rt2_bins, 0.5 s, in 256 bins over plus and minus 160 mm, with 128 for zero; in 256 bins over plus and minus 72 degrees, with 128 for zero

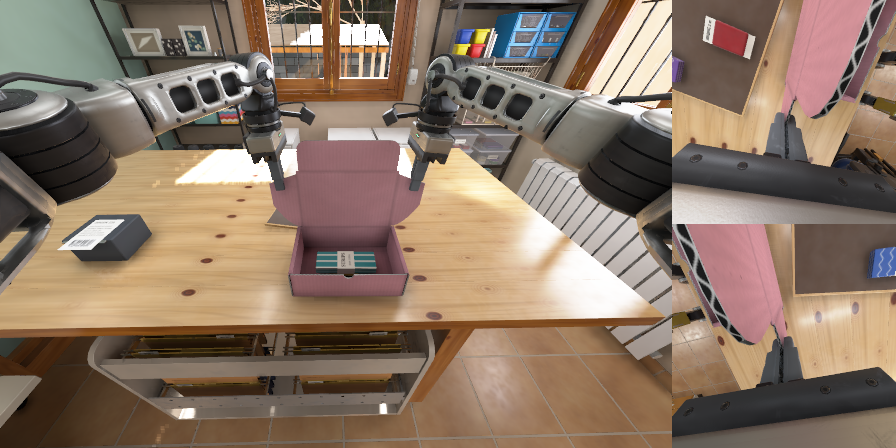R 595 -177 197, 0 8 -100, 100 0 0, 2. L 594 126 199, 0 -8 -100, -100 0 0, 2. Base. Head 0 38. Camera 126 0 450, 79 0 -62, 0 -100 0

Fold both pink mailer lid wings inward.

0 118 130 128 128 128 93 255 118 125 128 128 128 164 255 128 128 128 128 128
